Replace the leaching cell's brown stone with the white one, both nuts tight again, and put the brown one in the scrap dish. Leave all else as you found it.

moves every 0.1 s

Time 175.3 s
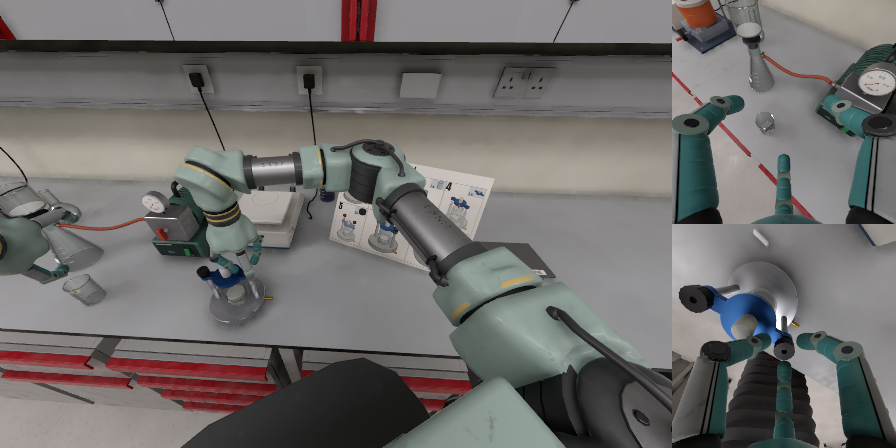C540 R449602334500600500598500517035t500475646i522513646m478513646e520544340 L361575329451557566552459575100t500558647i550471647m450471647e360544227 E476540

R501501499500420500500
R501501499500420500500t500503500i497498500m503498500
R502501499500420500500t500504500i496497500m504498500e499492498
R502501499500424500500i496497500m504498500
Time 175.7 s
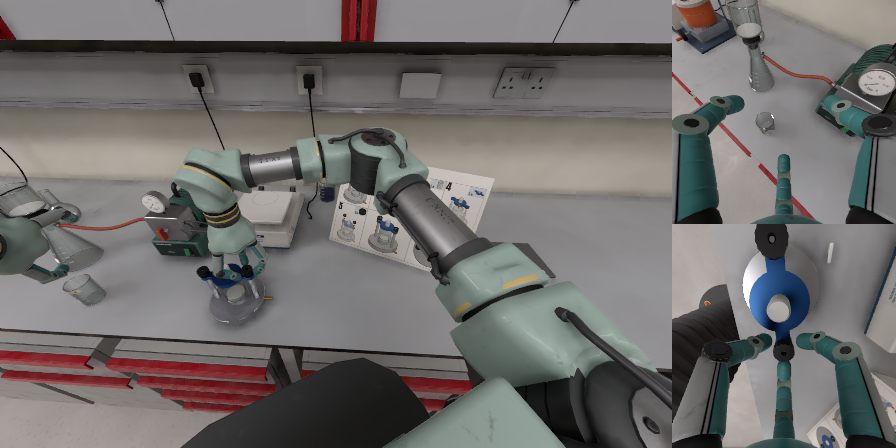C540 R449603334500600501548499588031t500477646i520512647m480512646e520539339 L361575329451557566552459575100t500558647i550471647m450471647e360544227 E476540

R502500499499445500500t500504500i496497500m504498500
R502499500500473501500t500499500i499499500m500499500
R502499500500512500500t500503499i494497498m505497498
R502499500500545500500t500507497i490494495m511494495
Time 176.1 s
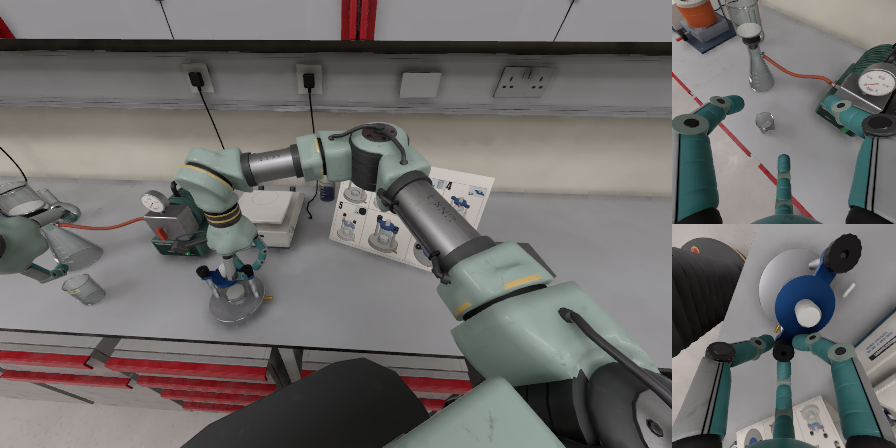C540 R449603334500600500508500600025t500479646i517510646m482510646e520538339 L361575329451557566552459575100t500558647i550471647m450471647e360544227 E476540

R501499499500567500500t500513495i485491492m516491492
R501499499500577501500i485492492m515491492
R501498499500579501500i485493492m513490492e498517502
R501498499500580501500i485494492
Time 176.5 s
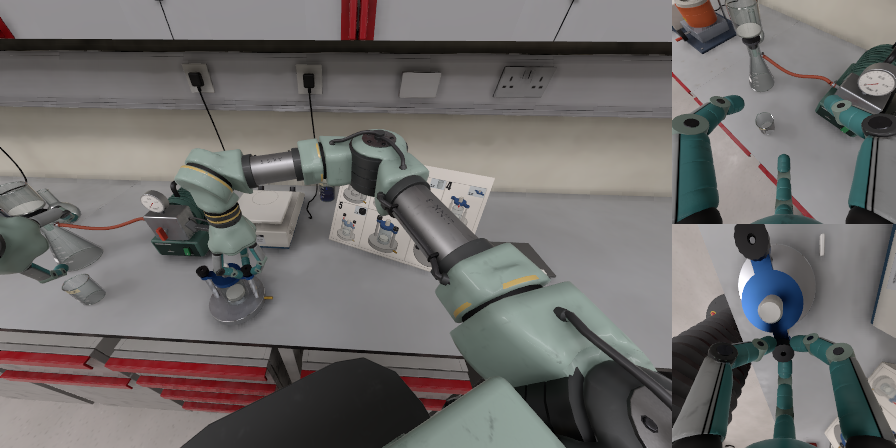C540 R449603334500600500576500565020t500482645i515508646m485510646e520541339 L361575329451557566552459575100t500558647i550471647m450471647e360544227 E476540

R501498499500580500500
R501498499500580500500
R501498499500580500500
R501498499500580500500e496519500
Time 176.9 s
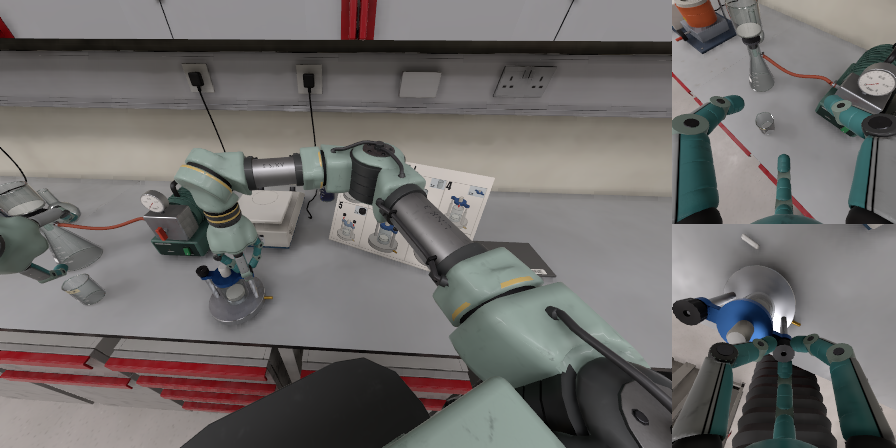C540 R450603334500600500598500482019t500482645i515508646m485510646e520546340 L361575329451557566552459575100t500558647i550471647m450471647e360544226 E476540

R501498499500580501500
R500499499500580500500
R500498499500580500500
R500498500500572500500t500507497i488495495m510492495e495519498 Le500502503
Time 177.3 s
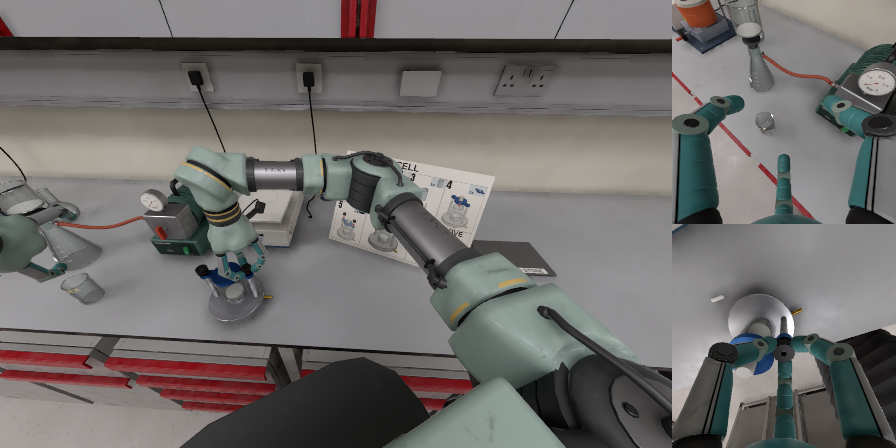C540 R449602334500600500548500412019t500482645i515508646m485510646e519551340 L361574329451557566552459575100t500558647i550471647m450471647e360544227 E476540

R501497500500531500500t500502499i496498498m503497498
R501496500500483500500t500499500i501500500m499500500
R501496500501445500500t500498500i501501500m498501500
R501495500501427501500t500497500i502501500m497502500
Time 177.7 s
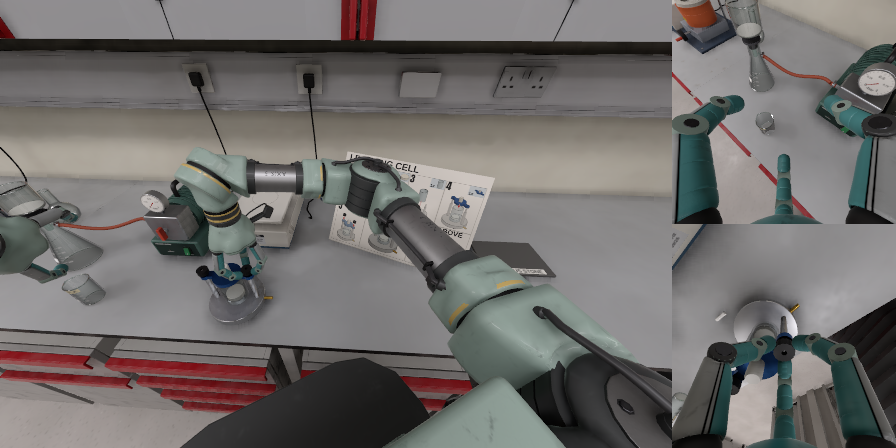C540 R449603334500600500541500409024t500480646i517510646m483511646e519552340 L361575329451557566552459575100t500558647i550471647m450471647e360545227 E476540

R501496499500422501500t500496500i503501499m497502500
R502496499500420500500t500497500e500483499
R502498499500420500500t500499500
R502499499500420500500t500499500i502501500m498501500
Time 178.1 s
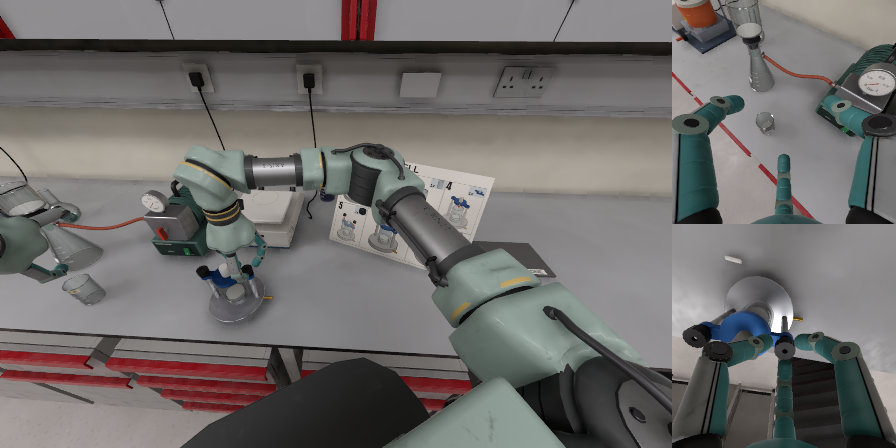C540 R449602334500600500596500473030t500477646i520511646m481513646e520546340 L361575329451557566552459575100t500558647i550471647m450471647e360545227 E476540

R502500499500420500500t500498501i502501501
R502500499500420500500i502501501m498500501
R501501500500420500500t500498501
R501501500500420500500t500503500i497499500m502498500e499492498
